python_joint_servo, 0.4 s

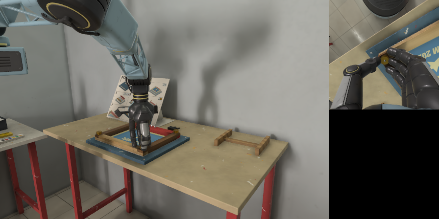R joints 69 89 62 123 75 -65 159, 535 -122 66, 0 2 -100, 22 98 2, 19, tips 0 -20 175, 30 16 177, 0 22 179, -30 16 177. Torso joints 774. Camera 168 -948 433, 48 84 -25, 86 -50 -2
arm.servo_j([1.205, 1.552, 1.075, 2.148, 1.309, -1.136, 2.782])
arm.gripper.move(0.019)
arm.move_thumb(0.000, -0.020, 0.175)
arm.move_index(0.030, 0.016, 0.177)
arm.move_middle(0.000, 0.022, 0.179)
arm.move_ring(-0.030, 0.016, 0.177)
torso.move(0.774)

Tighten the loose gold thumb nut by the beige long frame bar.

arm.servo_j([1.204, 1.552, 1.074, 2.147, 1.310, -1.134, 2.775])
arm.gripper.move(0.022)
arm.move_thumb(0.000, -0.023, 0.176)
arm.move_index(0.030, 0.018, 0.177)
arm.move_middle(0.000, 0.024, 0.179)
arm.move_ring(-0.030, 0.018, 0.177)
